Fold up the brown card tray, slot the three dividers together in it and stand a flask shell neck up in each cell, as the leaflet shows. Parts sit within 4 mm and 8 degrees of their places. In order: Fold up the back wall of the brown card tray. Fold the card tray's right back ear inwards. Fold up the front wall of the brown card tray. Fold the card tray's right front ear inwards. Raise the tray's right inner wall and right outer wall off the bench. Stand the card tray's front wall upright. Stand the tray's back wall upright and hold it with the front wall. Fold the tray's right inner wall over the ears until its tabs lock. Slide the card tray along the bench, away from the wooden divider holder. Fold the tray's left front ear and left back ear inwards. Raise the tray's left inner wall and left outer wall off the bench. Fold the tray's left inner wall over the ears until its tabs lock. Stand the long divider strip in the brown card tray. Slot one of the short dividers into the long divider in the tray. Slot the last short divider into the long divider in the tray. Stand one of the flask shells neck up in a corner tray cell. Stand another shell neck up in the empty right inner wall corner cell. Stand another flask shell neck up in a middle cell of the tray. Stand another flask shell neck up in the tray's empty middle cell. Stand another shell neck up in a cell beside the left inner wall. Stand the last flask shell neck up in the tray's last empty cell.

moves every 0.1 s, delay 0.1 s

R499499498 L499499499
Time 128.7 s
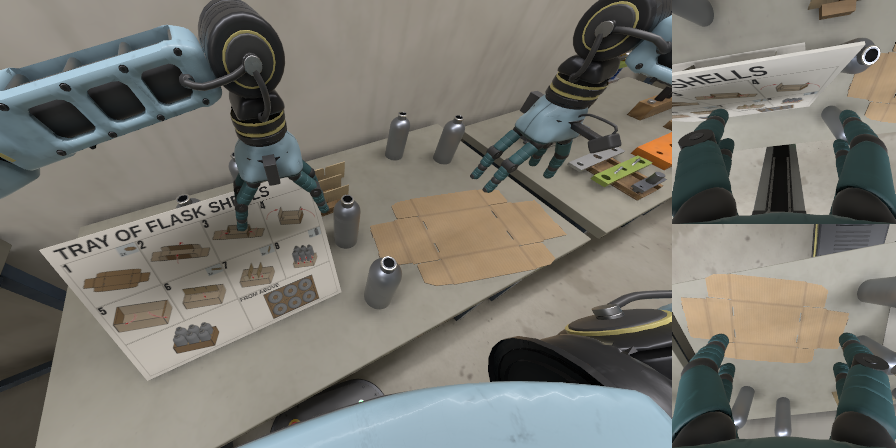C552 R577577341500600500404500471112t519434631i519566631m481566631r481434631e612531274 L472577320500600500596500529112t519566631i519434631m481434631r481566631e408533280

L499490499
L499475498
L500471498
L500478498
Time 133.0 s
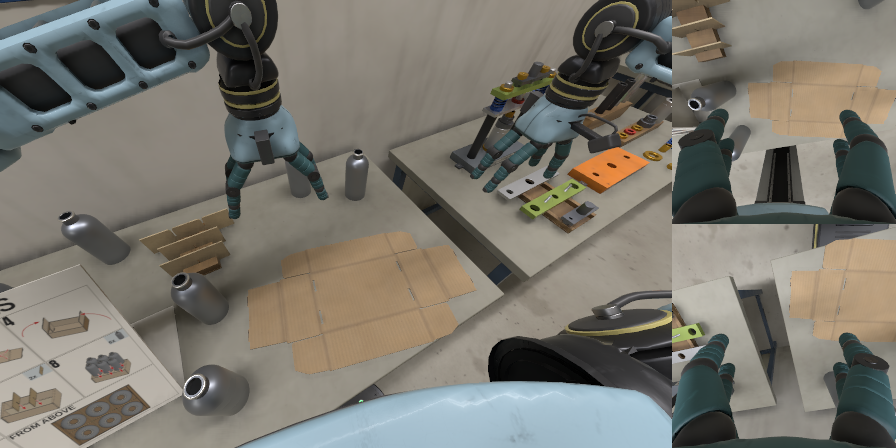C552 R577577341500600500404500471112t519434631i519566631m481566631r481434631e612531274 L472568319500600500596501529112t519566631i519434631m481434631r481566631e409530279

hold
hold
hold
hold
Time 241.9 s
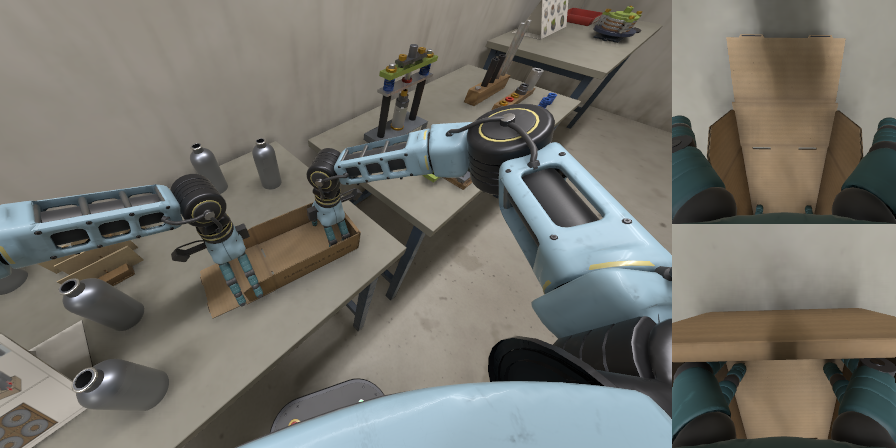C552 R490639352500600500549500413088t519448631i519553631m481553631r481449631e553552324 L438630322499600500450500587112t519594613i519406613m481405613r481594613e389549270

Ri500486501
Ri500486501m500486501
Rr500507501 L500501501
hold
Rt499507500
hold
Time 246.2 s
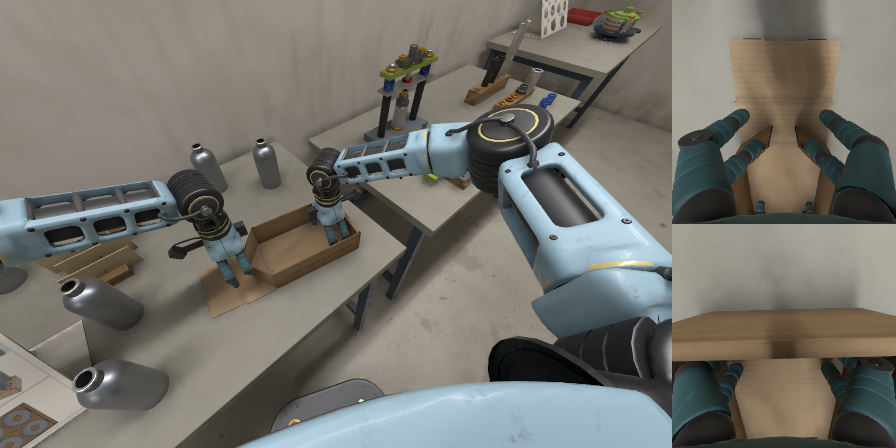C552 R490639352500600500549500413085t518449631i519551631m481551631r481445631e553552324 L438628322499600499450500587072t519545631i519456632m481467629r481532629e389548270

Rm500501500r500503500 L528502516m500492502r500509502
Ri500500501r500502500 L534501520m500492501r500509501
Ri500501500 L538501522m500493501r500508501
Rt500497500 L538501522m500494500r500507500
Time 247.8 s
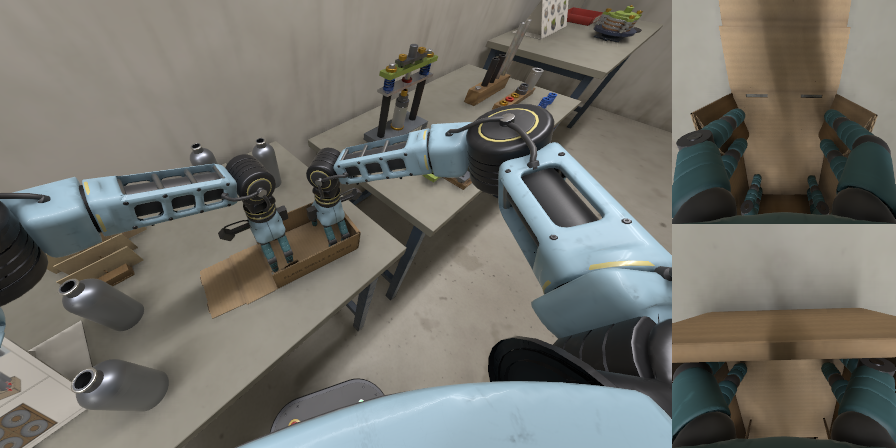C552 R489639352500600500549500413089t519446631i519551631m481551631r481449631e552552323 L457629333499600500450500587088t519553632i519448632m481446631r481553631e405551282

Rt500503500
Lm500493498
Rt500503500
Rt500503500 Lm500494498r500505498
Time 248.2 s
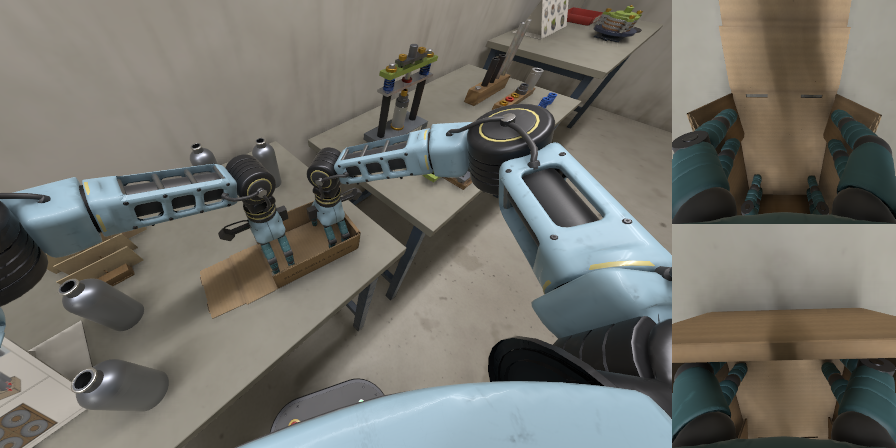C552 R489639352500600500549500413088t519447631i519552631m481552631r481449631e553552323 L457629333499600500450500587098t519557631i519443631m481440631r481560631e405551282

Lm500495499r500505499
Lr500504499
Lm500496498
Rm500501500 Lr500503499
Rr500498500 Lm500497498
Lr500502499
Rt500501501 L499497500m500498499
L498491499r500501499
L494483497m500499500
L488474493r500500499
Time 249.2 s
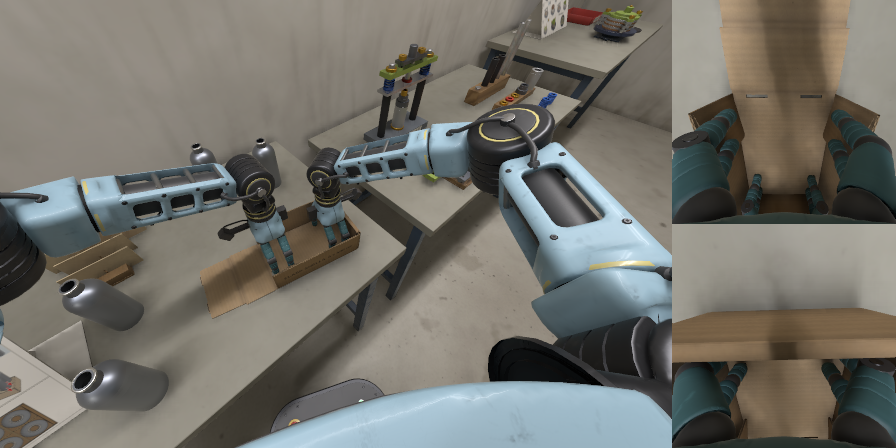C552 R489639352500600500549500413087t519449631i519552631m481552631r481449631e553552323 L457628333499600500450500587098t519557631i519443631m481440630r481560631e405551282

Rr500498500 L480469490m500500501r500500499
Rt499500500 L474469485r500499500
L475474486m500501500
L483484490m500502500r500498501
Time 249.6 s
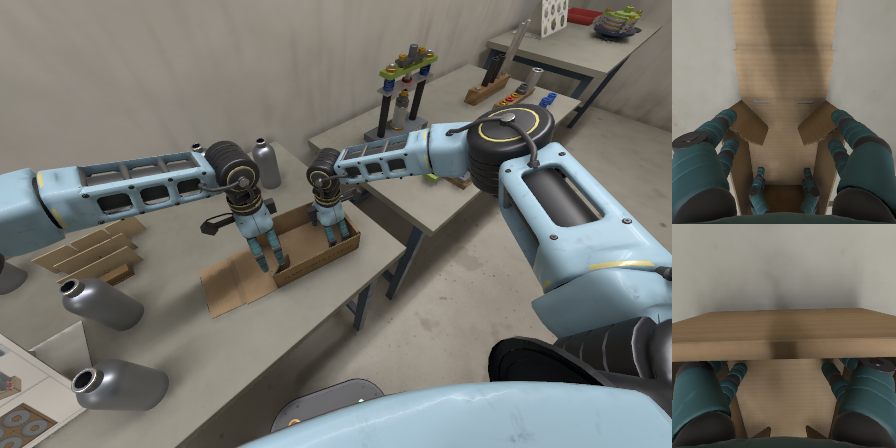C552 R489639352500600500549500413087t519449631i519552631m481552631r481449631e552552323 L451619330500600500450500587098t519557631i519443631m481440631r481559630e399546278

Lm500503500
hold
hold
hold
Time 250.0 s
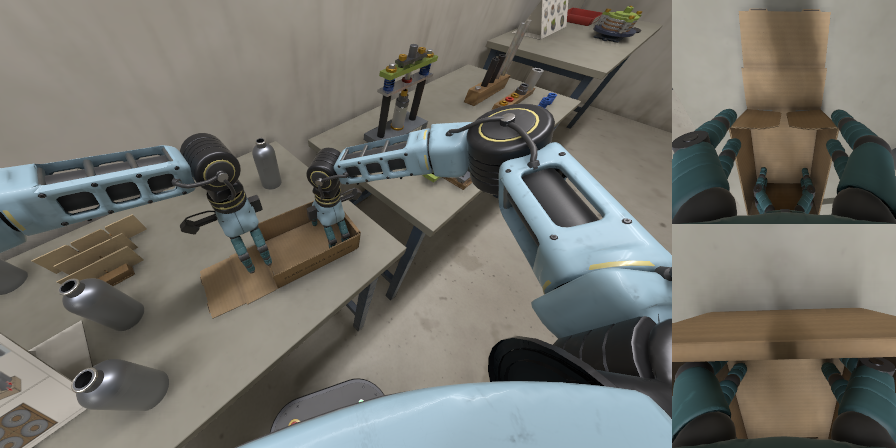C552 R489639352500600500549500413087t518449631i519552631m481552631r481449631e553552323 L447615327500600500450500587098t519557631i519443631m481442631r481558631e395544275

Rt500500501
hold
Ri500500501 Lm500499500
Lt500502500i500497500m500497500r500502500
Rr500501500 Lt500505500i500494500m500494500r500505500
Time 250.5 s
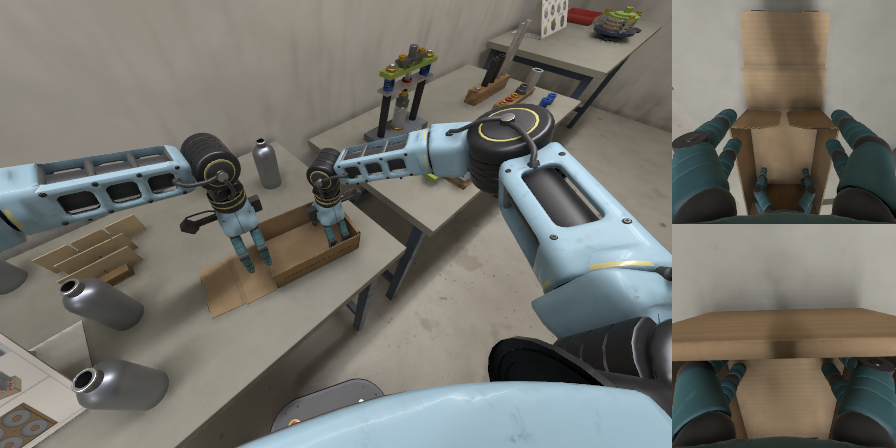C552 R489639352500600500548500413087t518449632i519552631m481552631r481447631e552552323 L447615327499600500450500587099t519558631i519443631m481442631r481557631e395544275

Lt500507500i500492500m500493500r500507500
Lt500506500m500494500r500507500
hold
Rt500499500
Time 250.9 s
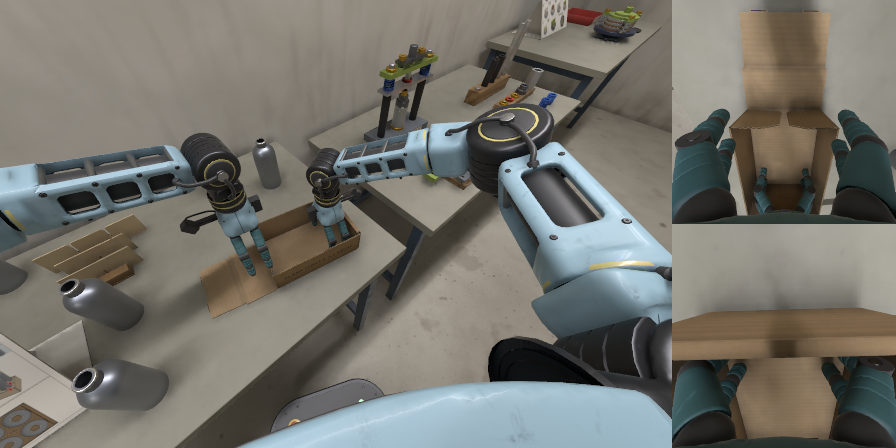C552 R489639352501600501548500413087t518449632i519552631m481552631r481448631e552552323 L447615327499600500450500587112t519565631i519435631m481435631r481566631e395544275

hold
Rr500501500
Rt501499499 L499501499501502500500t500490500i500512500m500512500r500489500
L496502497501507500500t500488500i500513500m500513500r500487500
L493504494502514501500t500489500i500512500m500512500r500488500
L490505492503520501500t500490500i500511500m500511500r500489500
L489506489504523501500t500489499i500512497m500512497r500488499
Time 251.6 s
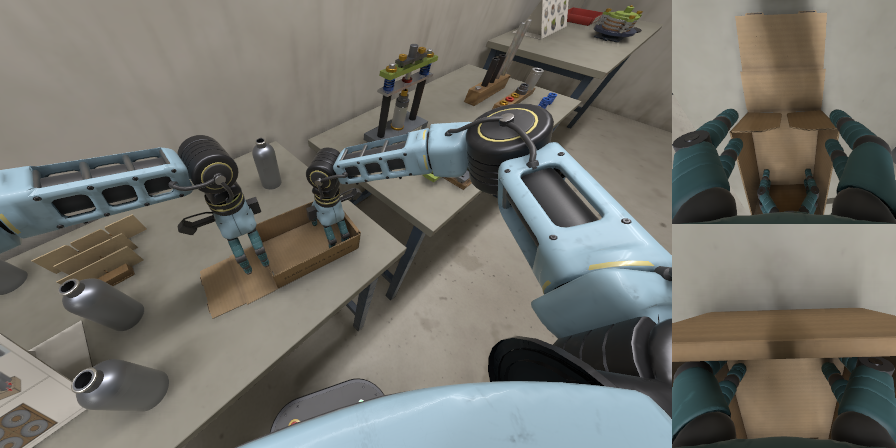C552 R489639352501600500549500413087t519448631i519552631m481552631r481448631e552552323 L446616326499600501455499589093t519554632i519446631m481446631r481555631e394544273

Rr500502501 L488506489504525501500t500489495i500512493m500512493r500488495e485497486
Rt500500501i500499500 L487506488504525500500t500489488i500514486m500513486r500488488
Ri500500499 L487506488504526500500t500484482i500516483m500516483r500484482
Ri500499500 L487507488504526500500t500486485i500513486m500513486r500486485
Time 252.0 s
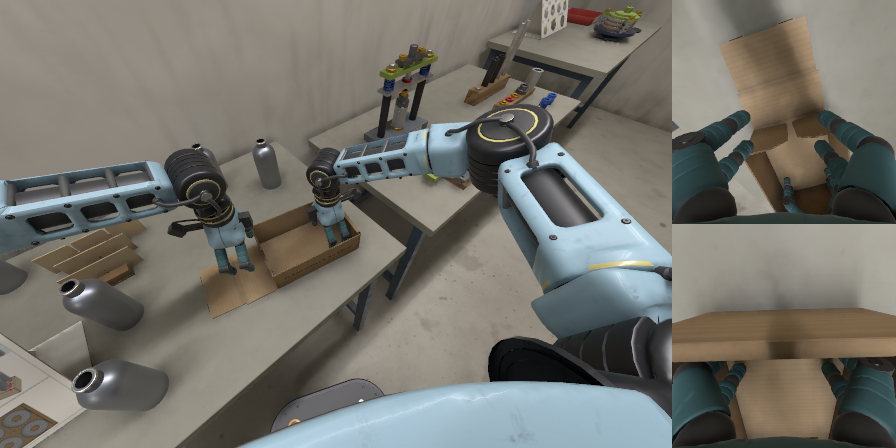C552 R490639352500600500549500413087t519448631i519552631m481552631r481448631e552552323 L442618323499600506481494598065t519541627i519460625m481460625r481541627e389544269

Ri500500501 L487507489504526500500t500490489i500510489m500510489r500489488
Ri500500501m500501501 L487507489504525500500t500493494i500508494m500508494r500491493
Rt499500500 L487507488504525499500t500496498i500506497m500507497r500493497
L487507488504525499500t500498499i500501499m500502499r500499499
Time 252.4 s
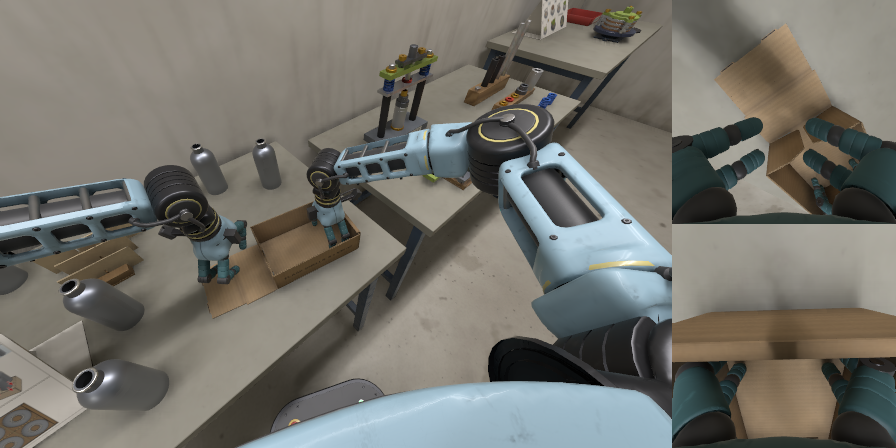C552 R490639352500600500548500413087t519448631i519552631m481552631r481448631e553552323 L438620319502599510510489599035t519526610i519474610m481474610r481526611e383545263

L487507488504526498500t500496498i500505497m500504497r500497497
L486506488504526498500t500499500i500501500m500500499r500499499
Rr500503500 L486506489504526498500
L486506489503525498500i500499501m500499501
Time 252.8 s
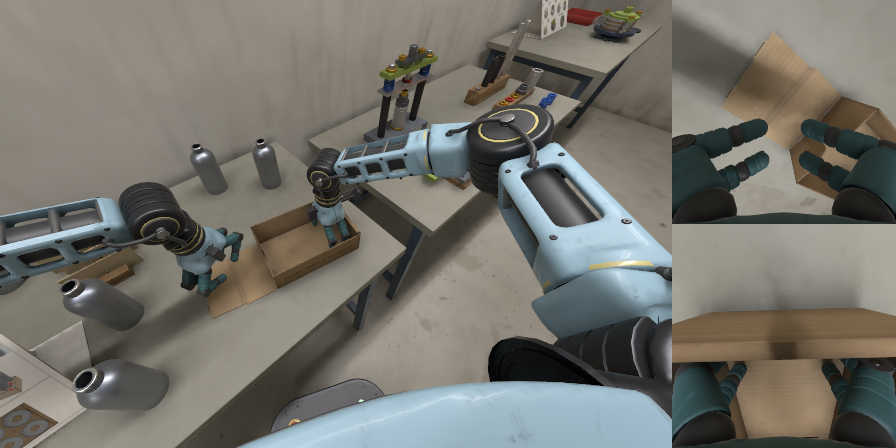C552 R489639352500600500548500413088t519448631i519552631m481552631r481448631e553552323 L433622315507599514538484591027t519522609i519479608m481478608r481522609e378547255

L487507489503526497500
Rr500503501 L487507489503526497500e490503478
Ri500499500 L487507489503526497500
Rm500500501 L487508489503525497500
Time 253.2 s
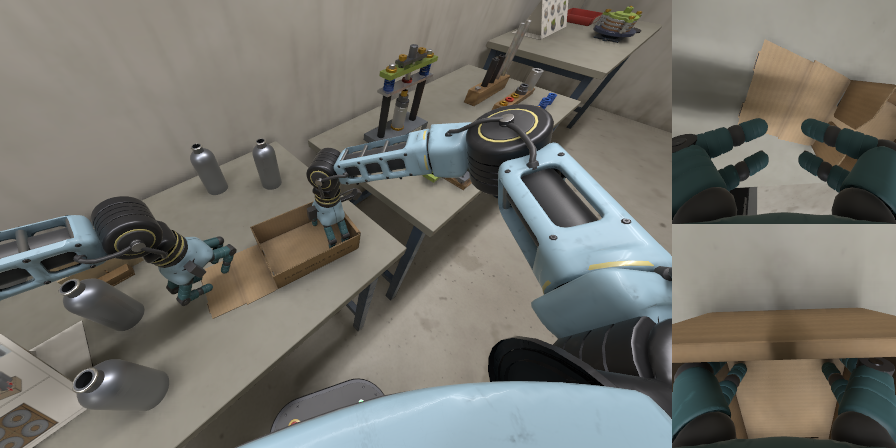C552 R490639352500600500548500412088t518448631i519552631m481552631r481448631e552552323 L428624311515598514564479574028t519523610i519478609m481477609r481522609e373549246

Rt500501501 L488508489502525497500
L488510490502525496500
L488510491501526496500
Rm500499500 L489512491501526496500
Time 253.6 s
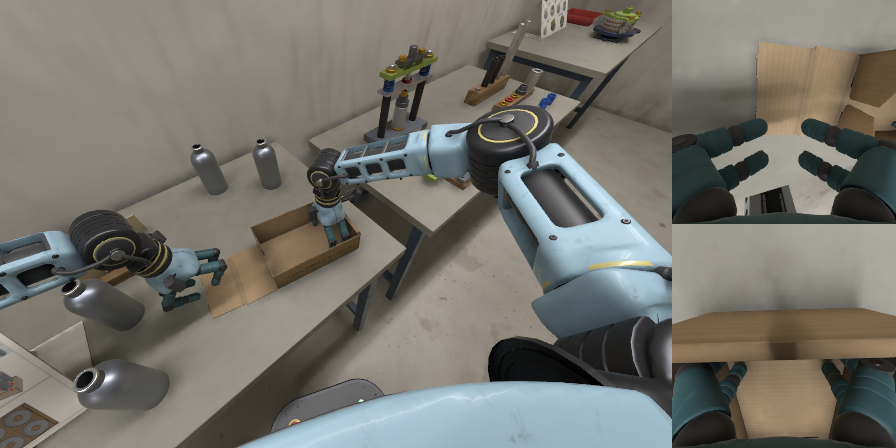C552 R490640353500600500548500412087t519448631i519552631m481552631r481448631e553552324 L425627308522597512580475555028t519523610i519478609m481477609r481522609e371551241

L490513492501526496500
L492514494501526496500
L494516496501526496500
L496519498501522497500
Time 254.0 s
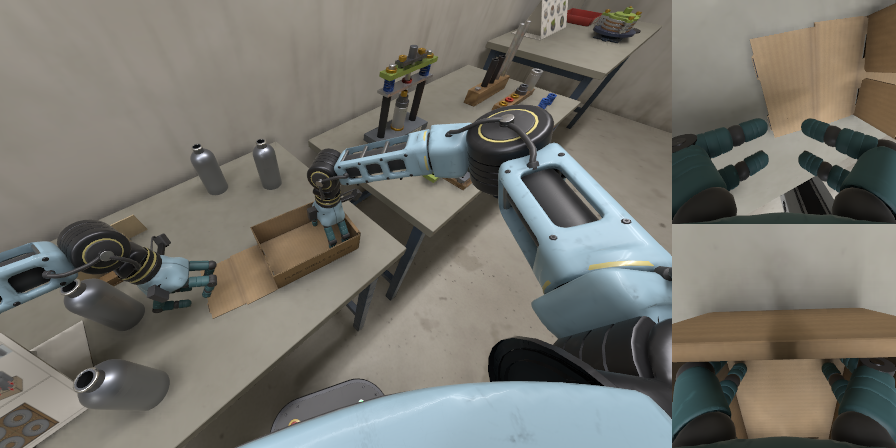C552 R490640353500600500548500412088t519448631i519552631m481552631r481448631e553552324 L422631305529595506591470530028t519523610i519478609m481477609r481522609e371553239

Rt500501500 L498524499500514498500
L500525500
Ri500499501 L500524500500502500500e503506508
Rm500499501 L501520500e502505505
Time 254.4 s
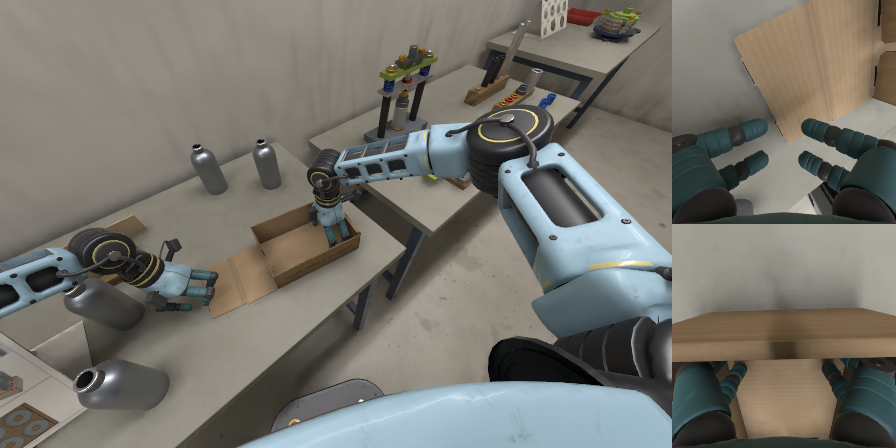C552 R490640353500600500548500412088t519448631i519552631m481552631r481448631e553552324 L420638304533594500594467511028t519523610i519478609m481477609r481522609e371556241

L500516500e502503505
L501512500
Ri500498501
Rt500501500
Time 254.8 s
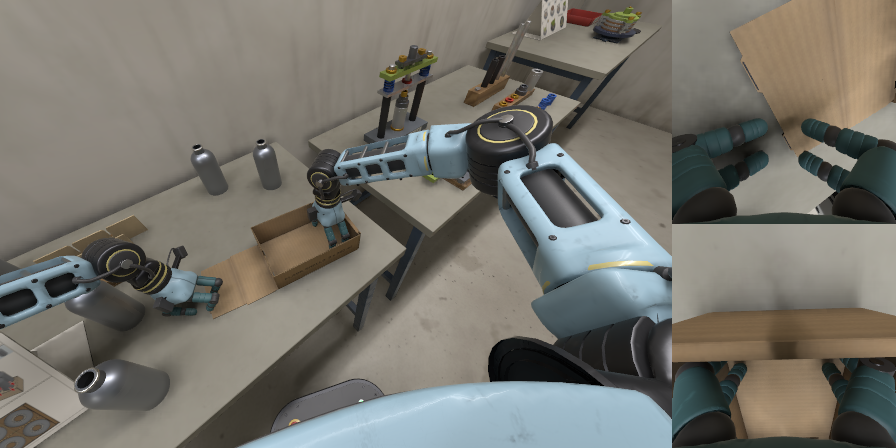C552 R490640353500600500548500412088t519448631i519552631m481552631r481449631e553553323 L420644304533594500594467511028t519523610i519478609m481477609r481522609e372558243

Li500498501
hold
Li500497502
L502501501
Rt500502500 L505501506m500499501
Rm500498501 L508501512i500497503
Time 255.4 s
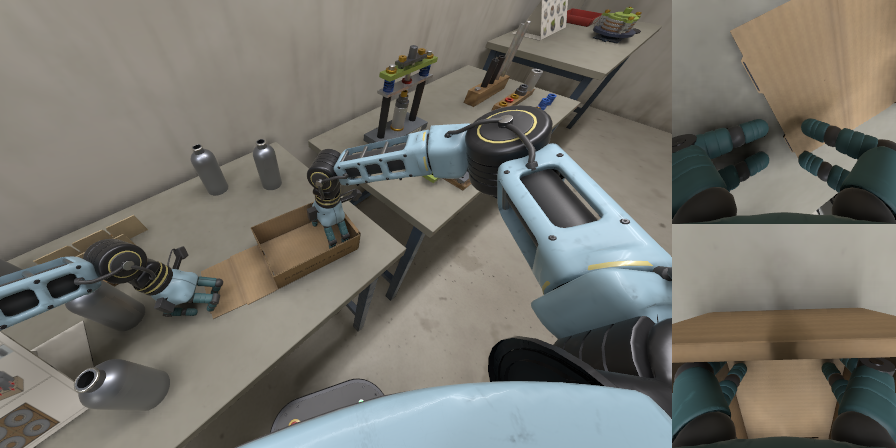C552 R490640353500600500548500412088t519448631i519552631m481552631r481448631e552553324 L420644304533595500594468511028t519523610i519479608m481478608r481522609e372558243

L510501514i500496503m500499502
L510501511
L507499506500500496500
Ri500498501 L505498504502500492500i500497503
